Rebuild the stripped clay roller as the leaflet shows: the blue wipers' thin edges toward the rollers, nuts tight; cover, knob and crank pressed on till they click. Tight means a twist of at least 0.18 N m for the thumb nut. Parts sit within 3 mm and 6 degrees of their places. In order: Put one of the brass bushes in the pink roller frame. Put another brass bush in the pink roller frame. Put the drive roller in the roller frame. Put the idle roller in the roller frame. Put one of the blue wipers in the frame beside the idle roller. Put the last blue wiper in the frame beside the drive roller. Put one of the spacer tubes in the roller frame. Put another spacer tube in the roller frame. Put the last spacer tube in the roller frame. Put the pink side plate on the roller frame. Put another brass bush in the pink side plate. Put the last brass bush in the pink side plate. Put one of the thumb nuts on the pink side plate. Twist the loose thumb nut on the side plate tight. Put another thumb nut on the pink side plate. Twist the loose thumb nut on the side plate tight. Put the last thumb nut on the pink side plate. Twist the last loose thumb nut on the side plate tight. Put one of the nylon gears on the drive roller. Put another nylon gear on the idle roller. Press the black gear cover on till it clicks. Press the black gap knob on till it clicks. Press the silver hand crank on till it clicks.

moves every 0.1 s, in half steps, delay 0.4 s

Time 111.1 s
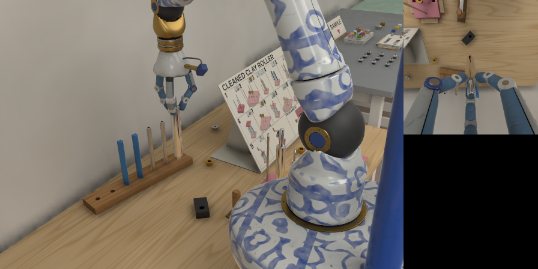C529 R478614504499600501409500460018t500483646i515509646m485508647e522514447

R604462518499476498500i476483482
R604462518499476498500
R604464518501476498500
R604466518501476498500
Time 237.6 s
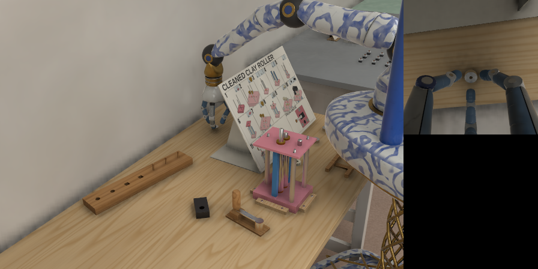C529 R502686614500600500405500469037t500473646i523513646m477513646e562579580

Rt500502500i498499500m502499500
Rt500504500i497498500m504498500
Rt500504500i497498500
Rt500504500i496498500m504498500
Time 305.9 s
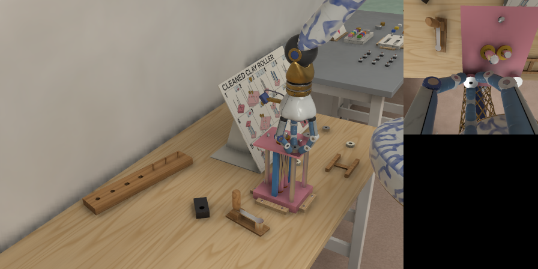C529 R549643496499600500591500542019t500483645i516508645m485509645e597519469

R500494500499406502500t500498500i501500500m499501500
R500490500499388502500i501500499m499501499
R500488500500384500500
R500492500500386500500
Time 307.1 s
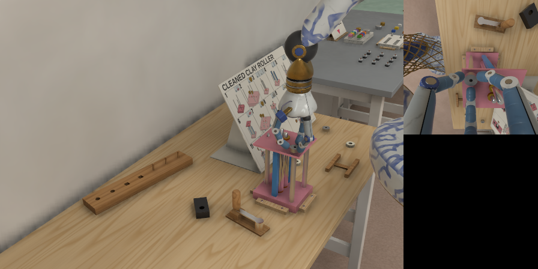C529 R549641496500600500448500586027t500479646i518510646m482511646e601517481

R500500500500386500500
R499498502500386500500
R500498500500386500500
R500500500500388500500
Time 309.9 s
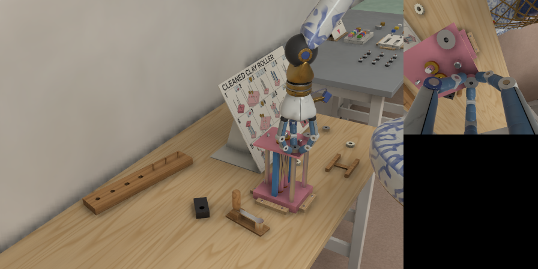C529 R549643496500600500485500401020t500483646i516509646m484509646e602518497

R500500500501614498500
R500500500500616500500
R500500500500616500500i485494493m513491493
R498500499498616499500
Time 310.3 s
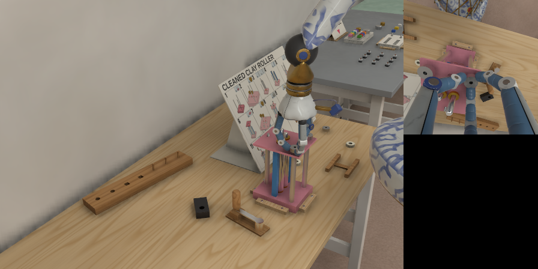C529 R549643496500600500415500448020t500483646i516508646m484509646e601517491

R498500499500616500500
R500500500500614500500e496502466
R500500500500614500500
R500502500499614497500i487493493m514493493
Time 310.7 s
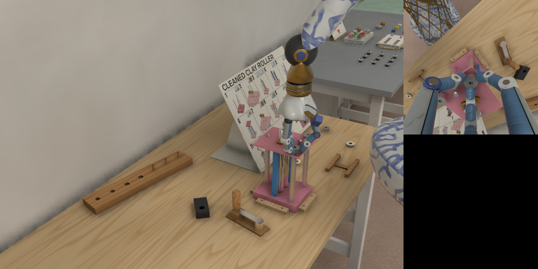C529 R549643496500600500405500532020t500483646i516509646m484509646e600517486

R500502500498614499500
R500502500500614500500
R502502501501616498500
R502502501501614498500
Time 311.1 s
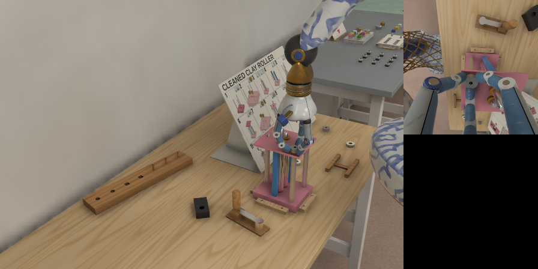C529 R549643496500600500464500593020t500483646i515509646m483508646e599518479

R501502498501614498500
R503502499498608499500
R503502499500566500500e495508475
R501502498501522498500
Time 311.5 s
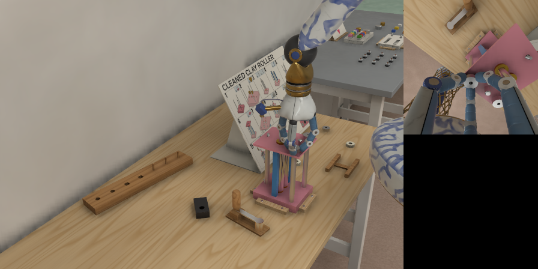C529 R549643496500600500549500587020t500483646i515509646m484509646e598519473

hold
hold
R503502499500496500500t500508497i489494495m510493495
R503502499500486500500t500503499i496498499m503498499
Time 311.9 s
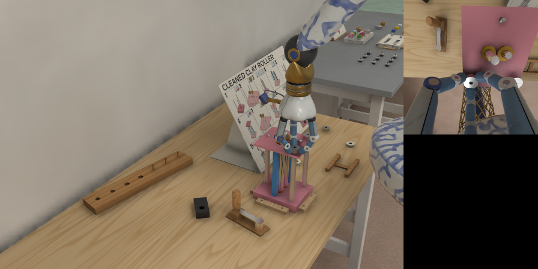C529 R549643496500600500591500542020t500483646i516509646m484509646e596520467

R502498501500448500500t500499500i501500500m500501500
R500492500500406500500i501501500m499501500
R500490500499388502500t500499500i502501500m499502500
R500488500499386502500t500499500m499501500
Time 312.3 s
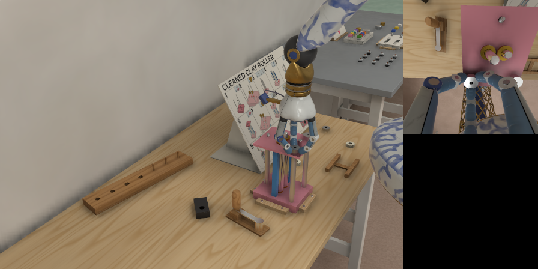C529 R549643496500600500590500543020t500483646i516509646m484509646e596521467

R502492501500384500500t500499499
R500498500502386501500t500498500m499501500
R500500500499386502500t500498500i501501500
R500498500499386502500t500498501m499501500
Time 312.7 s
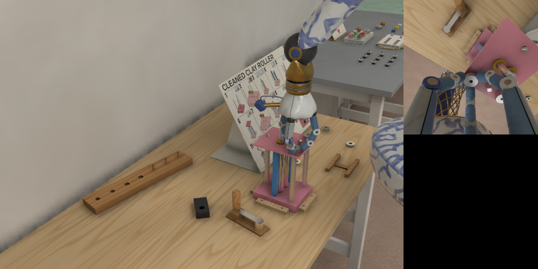C529 R549642496500600500542500591024t500481646i518510646m482510647e598519472

R499498502500386500500i501501500
R500500500500386500500m499500500
R500500500500386500500
R500498500499386502500
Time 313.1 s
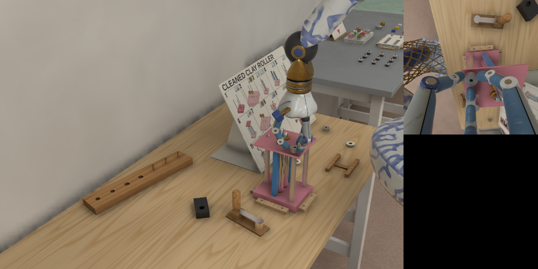C529 R549641496500600500457500590027t500479646i519511646m481511647e600517478

R500498500499386502500e505500518
R500500500502386501500
R500500500502386501500
R499500502500386500500
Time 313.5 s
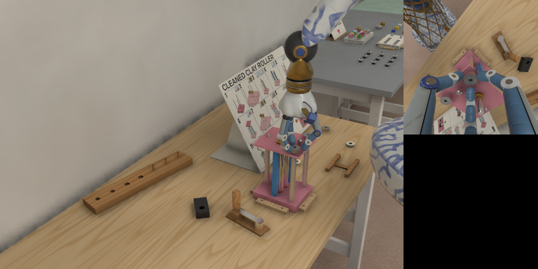C529 R549641496500600500403500526029t500478647i519511646m481511647e601516484

R501500503500388500500
R500500500500386500500
R501500498502386501500
R500500500502386501500
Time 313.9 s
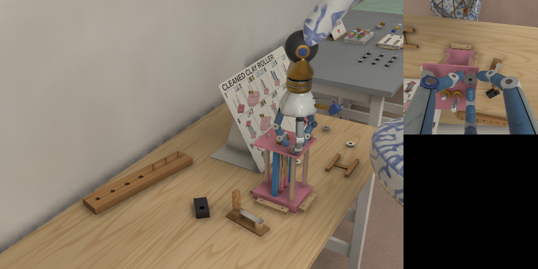C529 R549641496500600500418500443029t500478647i519511646m480511647e602516489

R500504500500386500500
R499508502500386500500
R499510502500386500500
R500508500500394500500t500503500i498499500m502499500
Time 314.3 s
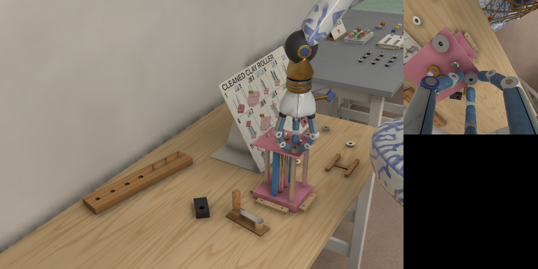C529 R549641496500600500490500400029t500478647i519511646m480511647e603517495

R502504501500432500500t500502499i498499499m502499499
R501502498499474502500t500507497i492495496m509495496
R501500498499494502500t500503500i497498500m501500500
Rt500504499i494497498m506497498
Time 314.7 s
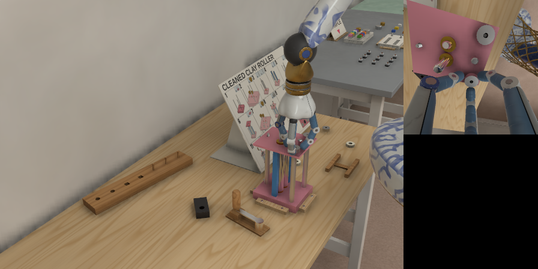C529 R549643496500600500569500428029t500478647i519511646m480511647e603519502

Rt500509497i489494495m512494495
Rt500512494i485492491m516491491
R500500500500508500500
R500500500500550500500e495494478
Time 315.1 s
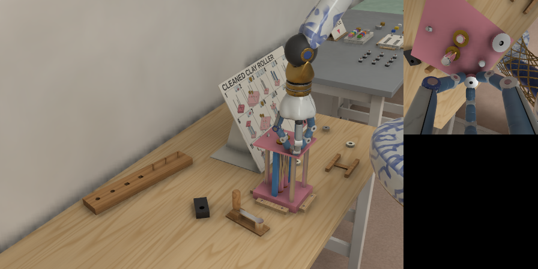C529 R549643496500600499583500445023t500481646i517509646m482510646e603519504

R500500500500592500500
R500500500500612500500i484493492m516491491
R500500500498614499500t500512494i482493491m516490491
R501500498499616497500
R501500498501614498500i482494491
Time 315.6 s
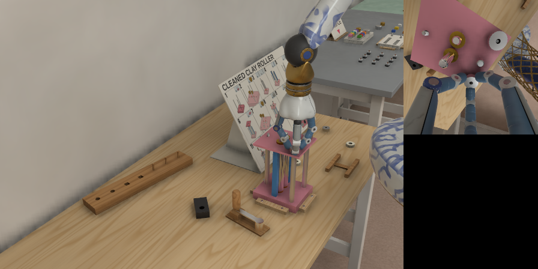C529 R549644496500600499573500432020t500483645i516508645m484509646e603519503

R498500499500616500500
R498500499500616500500
R498500499498614499500
R498500499498616499500
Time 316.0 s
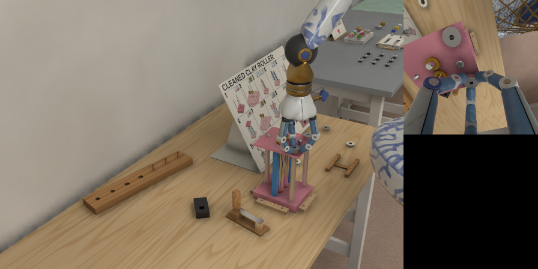C529 R549644496500600500496500400020t500483645i517507645m484509645e602518496

R498500499500616500500i481495491e493500467
R498500499500614500500
R498500499500614500500
R499502502498614499500
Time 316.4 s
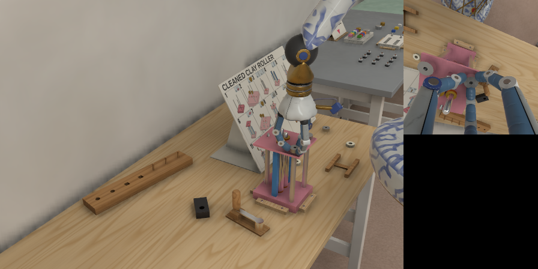C529 R549643496500600500421500439020t500483645i517508645m484509645e601517491

R499502502498616499500
R499502502501616498500
R499502502501614498500
R500502500500614500500e494506465
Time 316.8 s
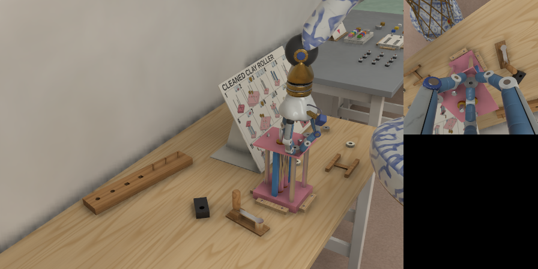C529 R549643496500600500402500521020t500483645i516509645m484509645e600517484

R500502500500614500500
R500502500498616499500
R502502501499616497500
R502502501501616498500
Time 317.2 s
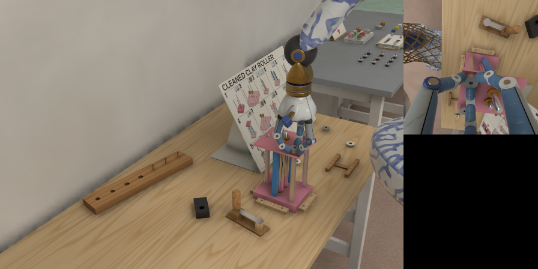C529 R549643496500600500454500589020t500483645i516509645m484509645e598518478

R502504501501614498500
R503504499499606497500
R503502499500566500500
R503502499500524500500
